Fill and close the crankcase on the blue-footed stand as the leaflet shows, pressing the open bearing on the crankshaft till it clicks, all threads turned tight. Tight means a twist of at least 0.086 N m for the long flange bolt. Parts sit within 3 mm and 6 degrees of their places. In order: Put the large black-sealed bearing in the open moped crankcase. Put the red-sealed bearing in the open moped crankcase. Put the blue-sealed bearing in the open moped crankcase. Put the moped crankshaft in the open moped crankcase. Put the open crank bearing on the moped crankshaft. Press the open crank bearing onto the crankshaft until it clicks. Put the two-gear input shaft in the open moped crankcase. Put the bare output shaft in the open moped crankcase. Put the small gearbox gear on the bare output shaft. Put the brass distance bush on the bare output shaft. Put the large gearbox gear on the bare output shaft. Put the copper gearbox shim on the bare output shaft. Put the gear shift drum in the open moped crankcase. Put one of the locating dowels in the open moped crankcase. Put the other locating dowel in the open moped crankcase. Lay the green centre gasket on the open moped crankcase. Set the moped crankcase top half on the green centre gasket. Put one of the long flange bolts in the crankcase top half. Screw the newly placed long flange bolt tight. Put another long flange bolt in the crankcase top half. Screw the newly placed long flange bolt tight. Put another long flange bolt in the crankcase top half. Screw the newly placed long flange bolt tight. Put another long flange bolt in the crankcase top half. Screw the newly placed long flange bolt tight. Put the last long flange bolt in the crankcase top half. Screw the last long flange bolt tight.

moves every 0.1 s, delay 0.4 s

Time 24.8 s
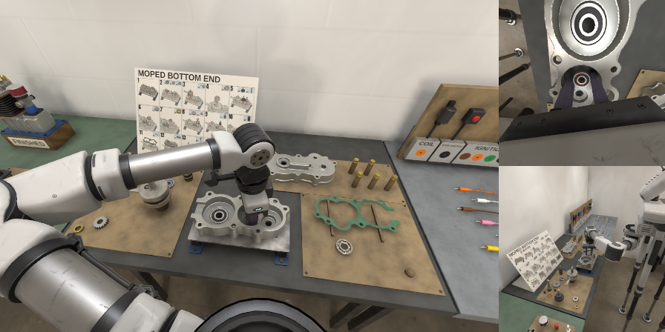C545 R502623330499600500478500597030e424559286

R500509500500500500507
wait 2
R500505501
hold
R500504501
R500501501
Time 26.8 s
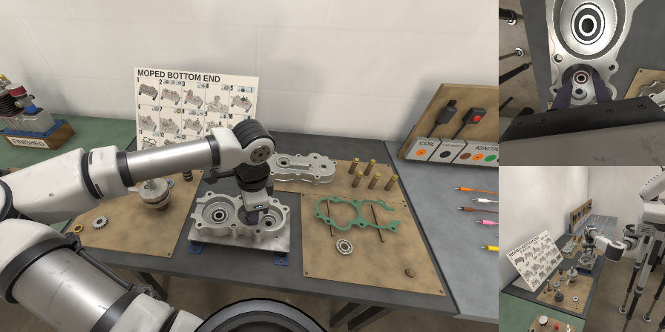C545 R502621329500600500478500597037e424558285

R499503500
R499506500
R500508500
R501508500
R501511500
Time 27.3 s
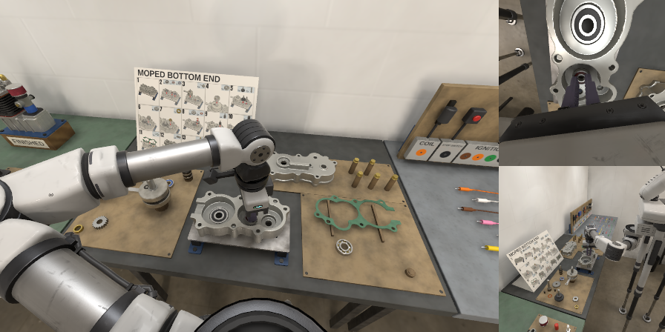C545 R502621329500600500478500597012e424558285

R500513500
R500515499
R500515500
R501514500
R501516500
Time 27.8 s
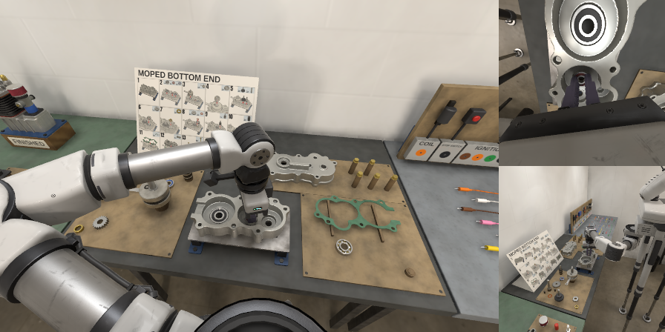C545 R502623330499600501477499597012e424559285

hold
hold
R500505500
R500492500499500500530
R500476500499499500500
R499464501500498500500
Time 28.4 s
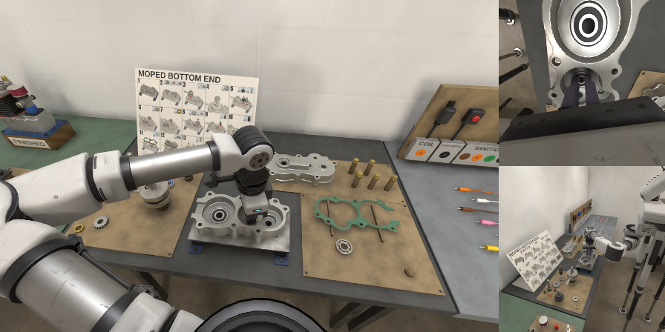C545 R502624330500600501477499597012e424560286

R493468504500495500500
R485478510500491500500
R472488517500486500500
R462493523500483500500
R456498527500481500500
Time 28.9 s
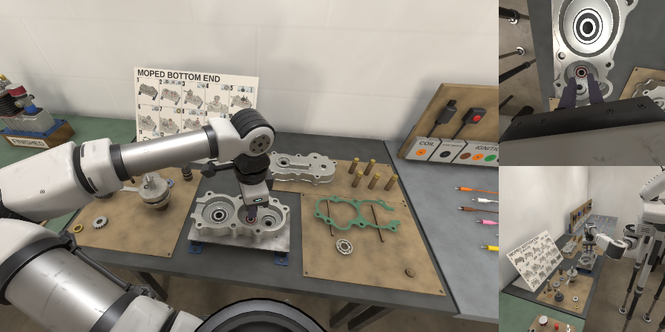C545 R501614330500600500476500597028e424556284

R454500528500480501500
R454500529500480501500
R453500529501480500500
R453500529501480500500
R454500528500480501500
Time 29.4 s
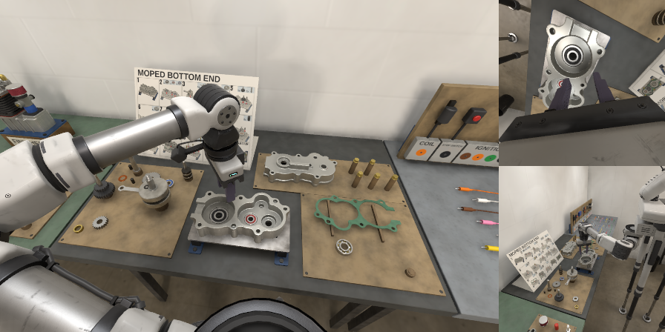C545 R484609340500600500450500587042e421553276

R454500529500480501500
R454500529501480501500
R453501529501480500500
R455502528500481500500
R463508523500484500500
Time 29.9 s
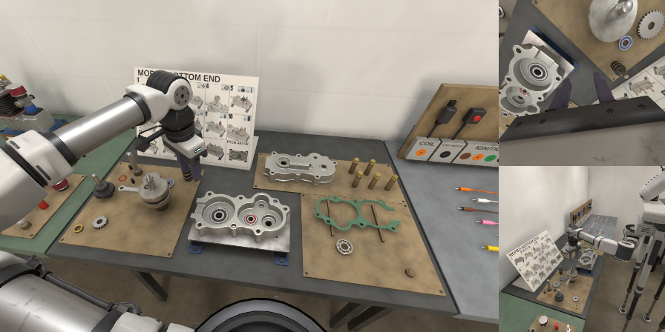C545 R460609354500600499423500563042e420554273

R474515517500487501500
R485524509501491501500
R495530504501495501500
R499534501
R501532501
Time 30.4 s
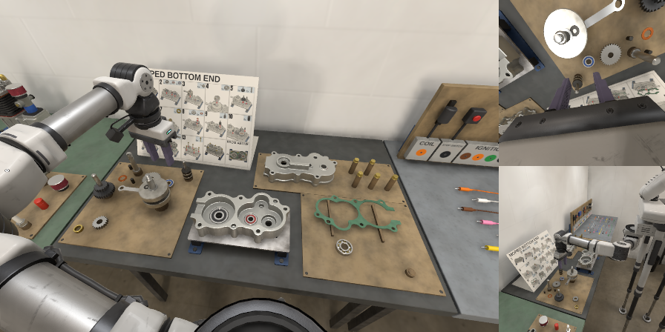C545 R438611367501600499406501535042e422556278

R501524500
R501514500
R500506499
hold
hold
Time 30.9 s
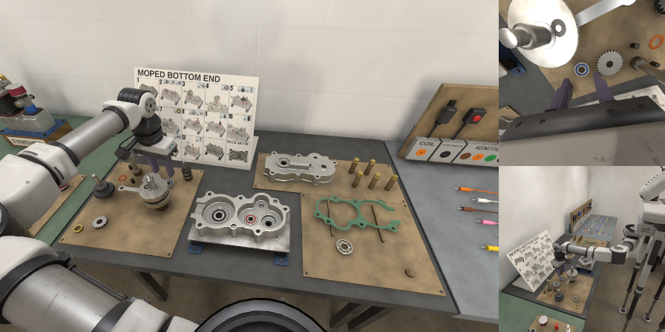C545 R435626369500600500404500529042e421563280

hold
R500500501
hold
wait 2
R500508500
R499515500
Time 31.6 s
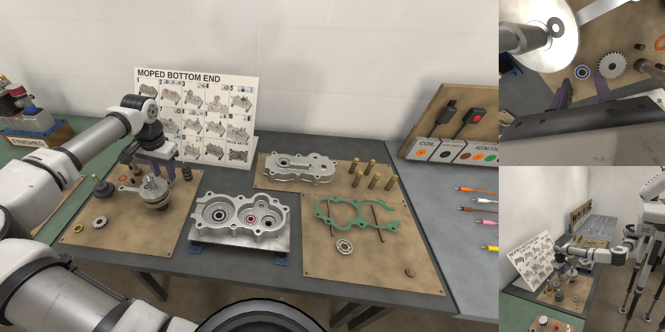C545 R435629369500600500404500529042e420564280

R500519500
R500517500
R500513500
R500508500
R500504500
hold
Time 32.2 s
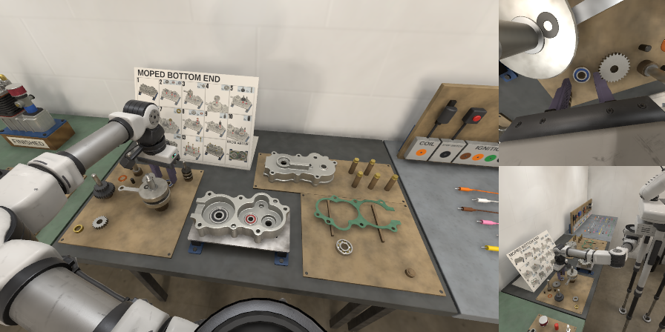C545 R435634369500600500404500529042e420567280

hold
R500500500500500500460
R500500500500500500460
R500500500500500500460
R500500500500500500465
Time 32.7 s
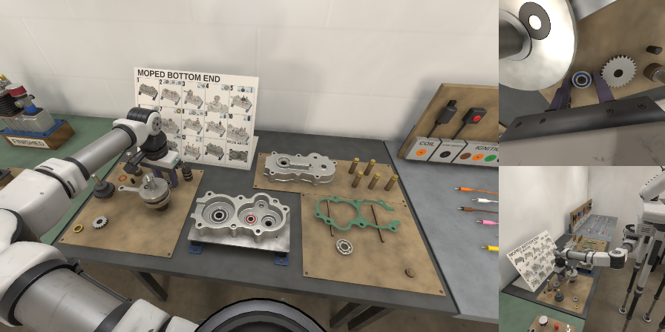C545 R435638369500600500404500529042e420569280

hold
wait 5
R500488500
R499475500
R499460500
R500454500
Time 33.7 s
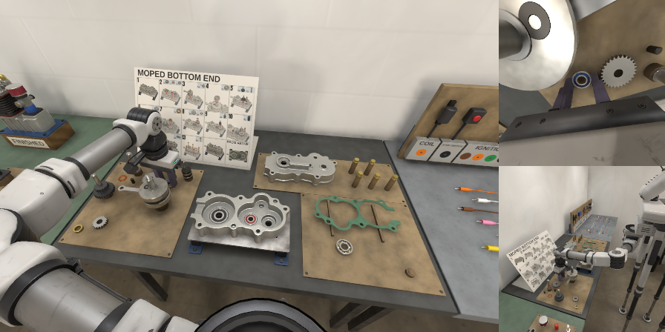C545 R435638369500600500404500529033e420569280

R500454500500501500500
R502460499500504500500
R509470495499509500500
R519479490499515500500
R532488483500522500500e498498493
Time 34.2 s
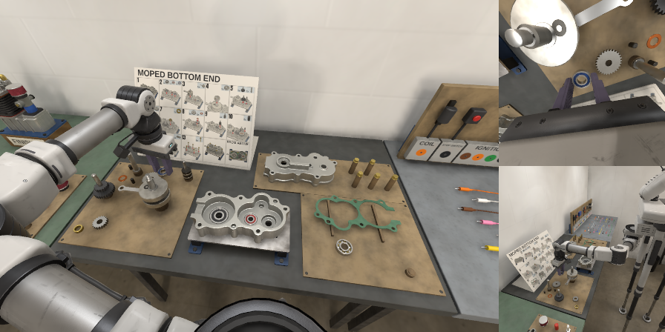C545 R435621369500600500404500529033e421562280

R542494477500527499500
R548498474500529499500
R550499473500530499500
R551500472500531500500
R551500472499531500500
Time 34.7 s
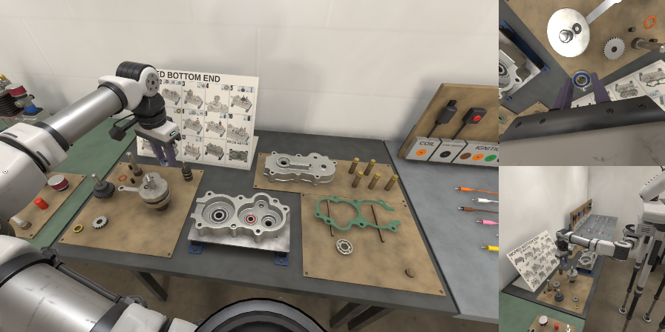C545 R445609364499600501415499553033e421555277

R551499472499531499500
R551499473499531499500
R550500473500531499500
R550500473500531500500
R550499472499530500500
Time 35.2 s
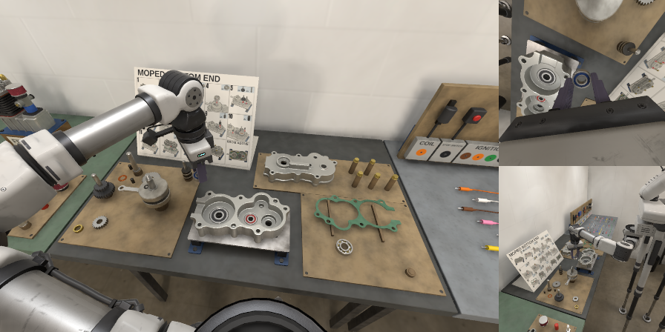C545 R471608350499600500454499589033e421555275

R550500473499530500500
R548503474500529499500
R543507477500527499500
R530513483499521499500
R517518491499515500500
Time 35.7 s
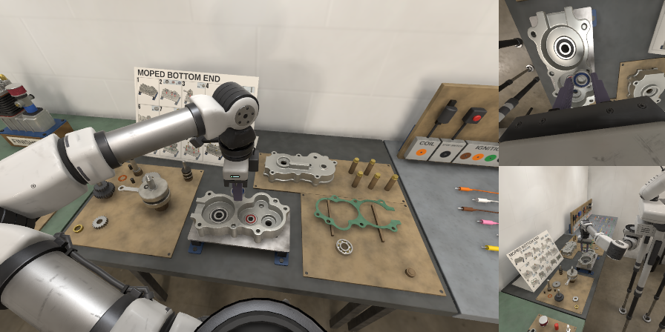C545 R497608336499600500507500600033e423555282

R507517496500508500500
R502511499
R500505500
hold
hold
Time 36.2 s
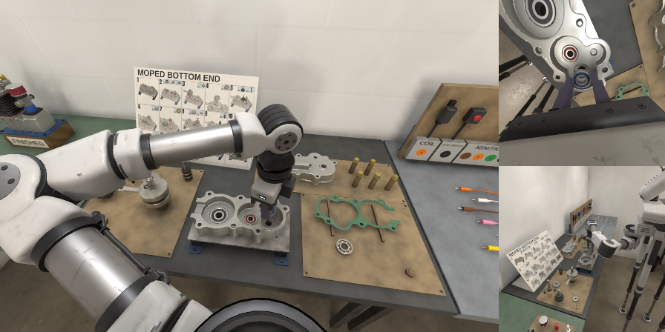C545 R513614328499600500545500590033e429558295

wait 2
R500503500
R500507499
R501511499
R501513499
R500510500
R500507500
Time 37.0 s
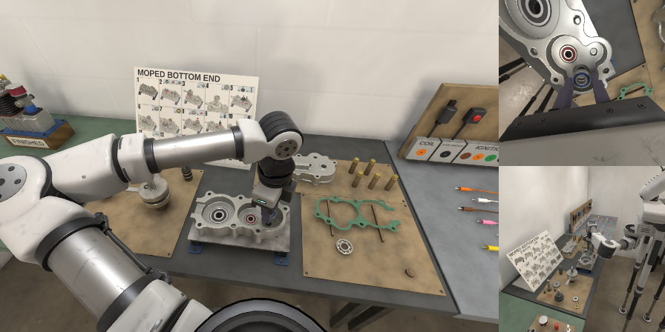C545 R513616328500600500545500589033e429560295

R500506500
R500506500
R500506500
R500505500
R500507500
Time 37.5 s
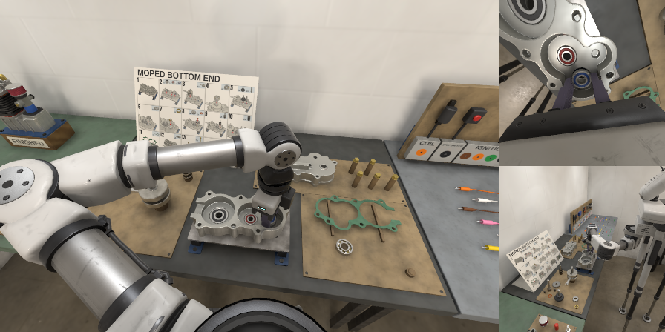C545 R513622328500600500545500589033e429562296

R500508500
hold
hold
R500506500499500500510
R500506500499500500506
